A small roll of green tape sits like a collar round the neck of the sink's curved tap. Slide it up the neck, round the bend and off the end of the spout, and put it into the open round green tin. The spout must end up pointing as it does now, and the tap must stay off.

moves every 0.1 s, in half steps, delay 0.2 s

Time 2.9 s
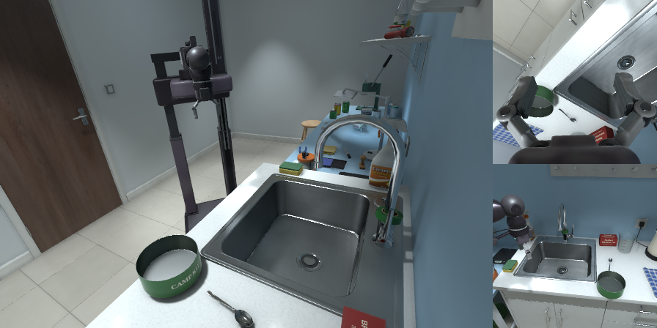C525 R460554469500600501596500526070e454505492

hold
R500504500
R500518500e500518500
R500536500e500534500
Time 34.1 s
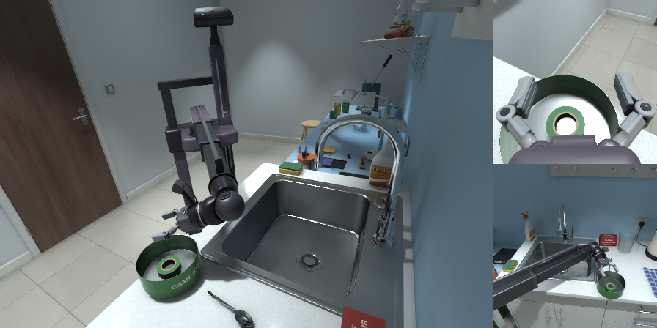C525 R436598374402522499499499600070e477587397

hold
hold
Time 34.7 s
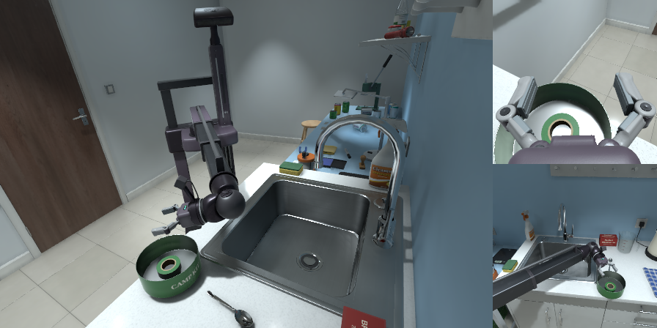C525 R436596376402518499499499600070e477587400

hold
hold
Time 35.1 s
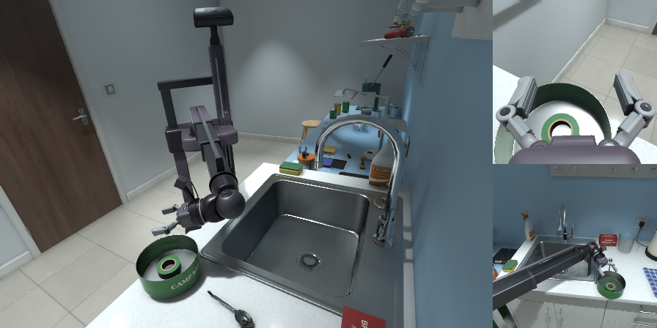C525 R436596376402518499499499600070e477587400

done
